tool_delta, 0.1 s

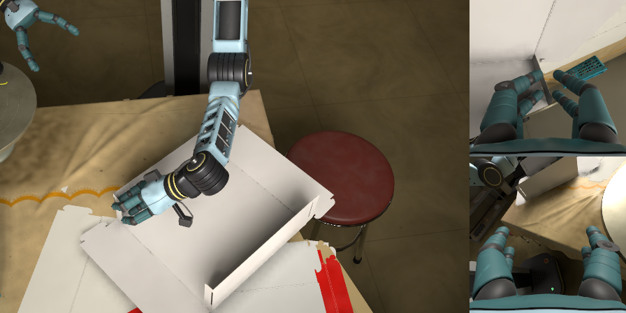R -381 948 1028, 70 52 -48, -70 39 -60, 112, tips 19 -66 131, 19 66 131, -19 66 131, -19 -66 131. L -168 1029 630, -77 64 1, -32 -37 -87, 14, tips 19 15 131, 19 -15 131, -19 -15 131, -19 15 131. Camera 1849, 5 80 60, 100 -6 0

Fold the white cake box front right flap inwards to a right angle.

R500500500500500500500 L494506493500500500507t500504500i500496500m500496500r500504500
